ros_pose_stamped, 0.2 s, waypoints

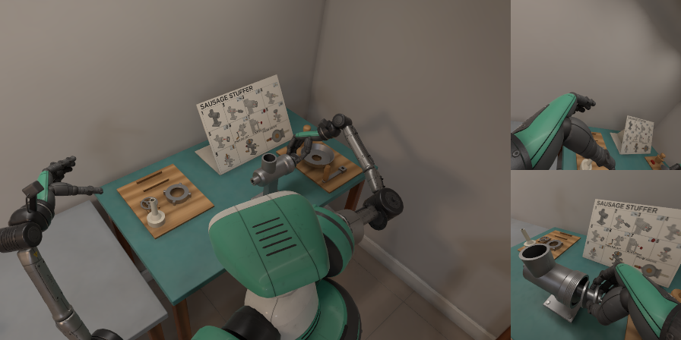R 356 -579 155, 6 54 -84, 99 -15 -3, 16, tips 16 30 123, 22 63 125, 2 59 127, -13 54 121, -28 88 110. L 599 84 430, -9 -93 -34, -97 16 -18, 96, tips 15 12 123, 21 -106 124, 4 -106 125, -13 -107 122, -28 -104 102. Base. Camera -92 430 1070, 39 -64 -67, -83 -55 4
right_pose: {position: {x: 0.3559, y: -0.5787, z: 0.1552}, orientation: {x: -0.731, y: -0.621, z: -0.207, w: 0.193}}
right_gripper: {position: 0.0157}
right_thumb: {thumb_x: 0.0164, thumb_y: 0.0304, thumb_z: 0.1229}
right_index: {index_x: 0.0221, index_y: 0.0633, index_z: 0.1251}
right_middle: {middle_x: 0.0020, middle_y: 0.0587, middle_z: 0.1267}
right_ring: {ring_x: -0.0125, ring_y: 0.0543, ring_z: 0.1214}
right_little: {little_x: -0.0277, little_y: 0.0877, little_z: 0.1097}
left_pose: {position: {x: 0.5994, y: 0.0844, z: 0.4301}, orientation: {x: 0.490, y: -0.657, z: 0.425, w: 0.383}}
left_gripper: {position: 0.0960}
left_thumb: {thumb_x: 0.0150, thumb_y: 0.0120, thumb_z: 0.1231}
left_index: {index_x: 0.0211, index_y: -0.1056, index_z: 0.1242}
left_middle: {middle_x: 0.0040, middle_y: -0.1062, middle_z: 0.1253}
left_ring: {ring_x: -0.0126, ring_y: -0.1069, ring_z: 0.1215}
left_little: {little_x: -0.0281, little_y: -0.1044, little_z: 0.1022}
base: {forward: 0.0000, left: 0.0000, turn_left: 0.000}

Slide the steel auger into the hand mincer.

right_pose: {position: {x: 0.3558, y: -0.5742, z: 0.1560}, orientation: {x: -0.734, y: -0.611, z: -0.182, w: 0.236}}
right_gripper: {position: 0.0003}
right_thumb: {thumb_x: 0.0107, thumb_y: 0.0615, thumb_z: 0.1089}
right_index: {index_x: 0.0198, index_y: 0.0439, index_z: 0.1179}
right_middle: {middle_x: 0.0050, middle_y: 0.0357, middle_z: 0.1126}
right_ring: {ring_x: -0.0126, ring_y: 0.0551, ring_z: 0.1214}
right_little: {little_x: -0.0270, little_y: 0.0880, little_z: 0.1096}
left_pose: {position: {x: 0.5990, y: 0.0852, z: 0.4303}, orientation: {x: 0.490, y: -0.657, z: 0.425, w: 0.383}}
base: {forward: -0.0001, left: -0.0001, turn_left: 0.000}
